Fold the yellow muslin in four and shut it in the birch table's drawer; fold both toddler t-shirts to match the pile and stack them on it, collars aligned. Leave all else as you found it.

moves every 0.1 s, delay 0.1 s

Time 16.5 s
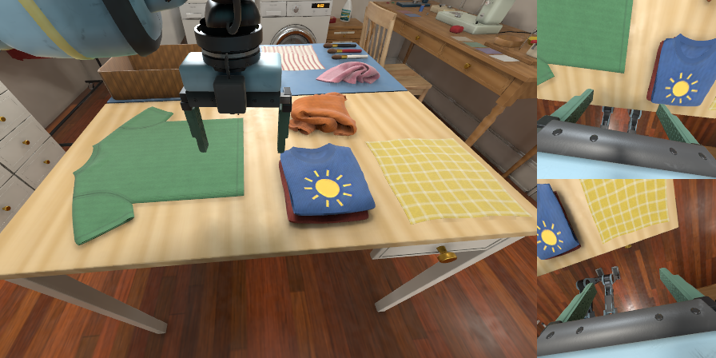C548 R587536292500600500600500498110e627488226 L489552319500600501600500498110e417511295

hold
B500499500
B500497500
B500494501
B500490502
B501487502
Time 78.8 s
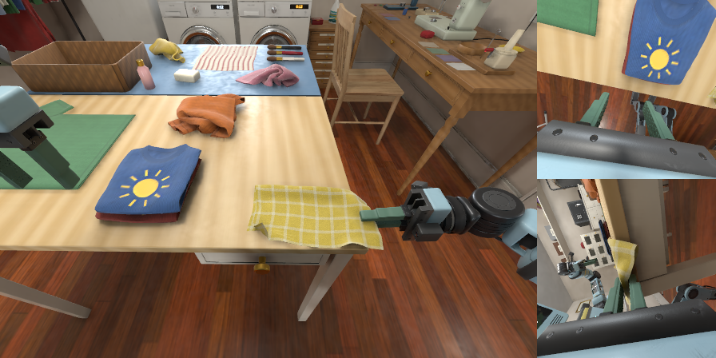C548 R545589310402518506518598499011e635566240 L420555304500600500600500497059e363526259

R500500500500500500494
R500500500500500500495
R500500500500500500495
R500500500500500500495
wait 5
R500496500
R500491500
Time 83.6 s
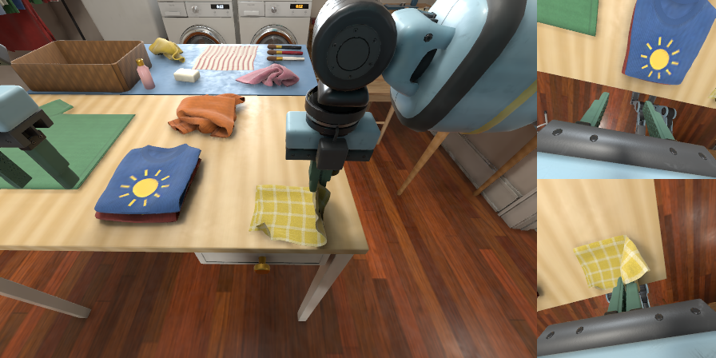C548 R519568312505600500600495493003e589525293 L420555304500600500600500498059e363526259

R486510501500499485500e460480505
R486510501499500486500e459482503
R487511501499500486500e459485501
R487510501500500488500e460486499
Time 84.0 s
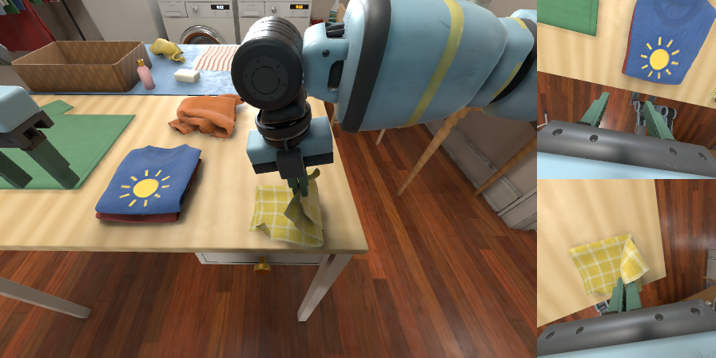C548 R512573312530595498595470494003e568515295 L420555304500600500600500497059e363526259

R488510501500500489500e464491498
R488510501500500490500e467500499
R487511500499500491500e468510501
R487513500499500492500e472514501
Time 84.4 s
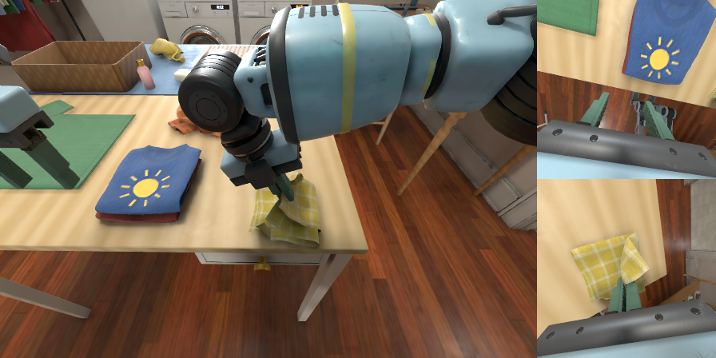C548 R506577313545589497589455494003e553514295 L420555304500600500600500497059e363525259

R488512501500500492500
R490511501500500492500
R492509501500499494500
R493507500500499496500e487513500
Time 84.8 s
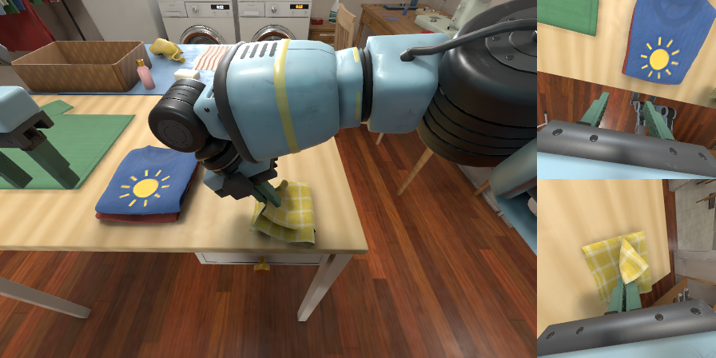C548 R502582313555583496583444494003e542519295 L420555304500600500600500497059e363525259

R496504500e495508500
Re500502500
hold
hold
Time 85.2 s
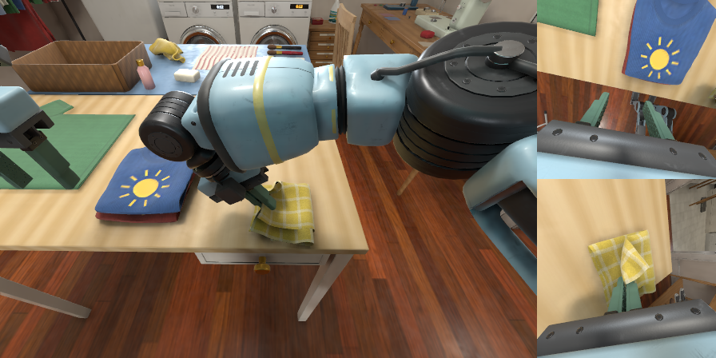C548 R500584313557582497582443495003e541521295 L420555304500600500600500497059e363525259

hold
R500500500500500503507
R499500500500500506517e507491500
R499500500500500508500
R498500500500500508500e513491500
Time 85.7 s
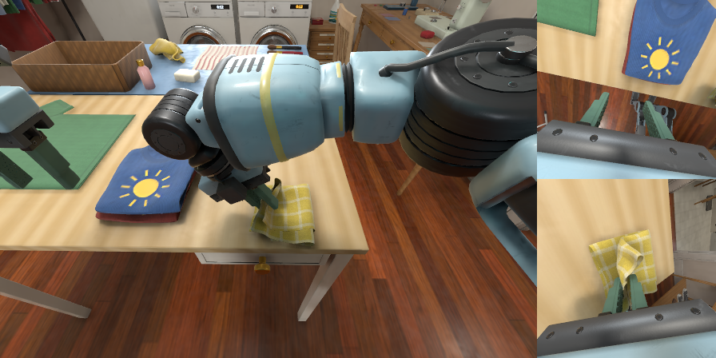C548 R500584313553585497585447495020e544519295 L420555304500600500600500497059e363525259

R496501500501500508500
R493501500501500508500
R488502501500500508500
R485503501500501508503
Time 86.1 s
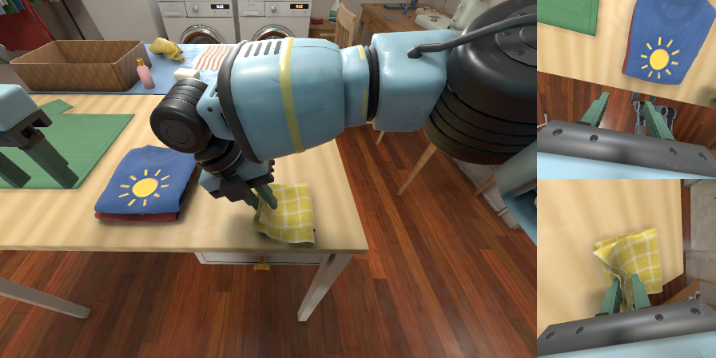C548 R498583313542591498591458494020e547517295 L420554304500600500600500497059e363525259

R483503501500500508500
R483502501500500508504
R484501501501500507500
R486500501501500507504
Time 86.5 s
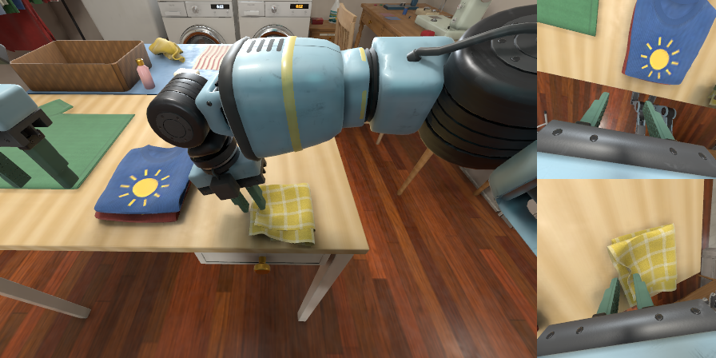C548 R490585314531595498595469494024e546519295 L420554304500600500600500497059e363525259

R489496500500500507500
R492491500500500507504e506495500
R493484500501500507500e507490499
R493479501501500507504e509488498
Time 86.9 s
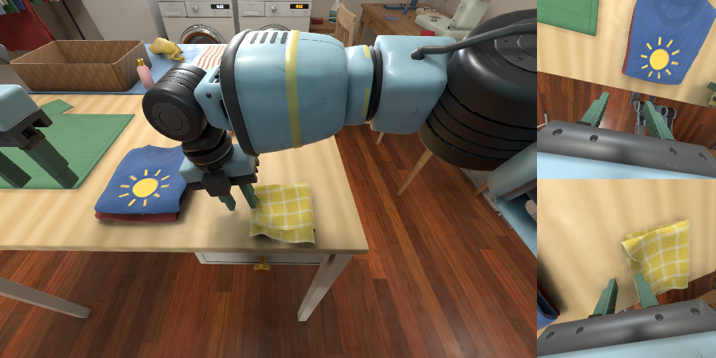C548 R486582314521598499598479494032e548518295 L420555304500600500600500497059e363525259

R494476501500500507500
R495475500500500506504
R496479500500500505500
R497484500500500504500
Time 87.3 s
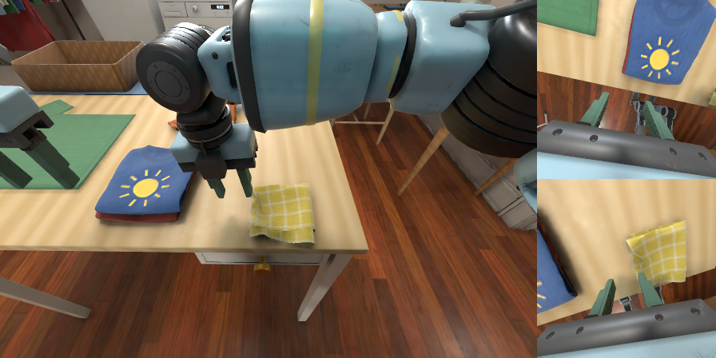C548 R483572314512599499599488494040e551514295 L420555304500600500600500497059e363525259

R498491500
hold
hold
hold
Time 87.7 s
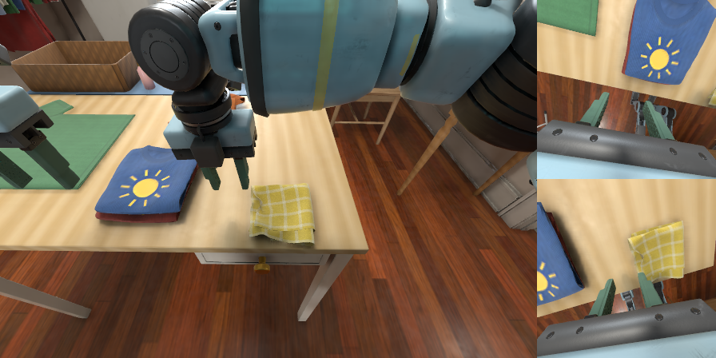C548 R483569314509600499599491494040e552513294 L420555304500600500600500497059e363525259

R510502500500500501500
R520504501500500502503
R528505501500500502500e532499501
R532506500500500503505
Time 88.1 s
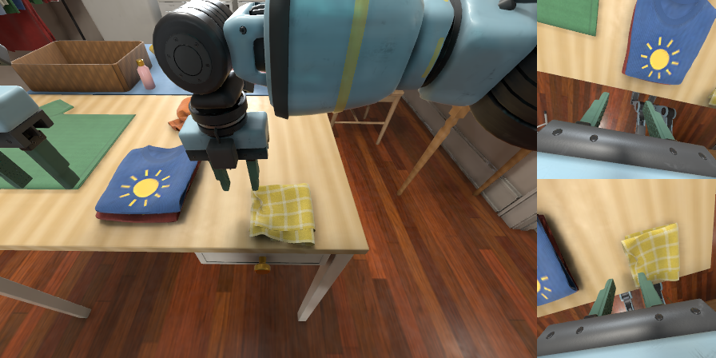C548 R490570314507600500600493494043e560513295 L420555304500600500600500497059e363525259

R535507500500500503500
R536507501500500503500
R534508501500500503500
R532509500500500502503e534504494
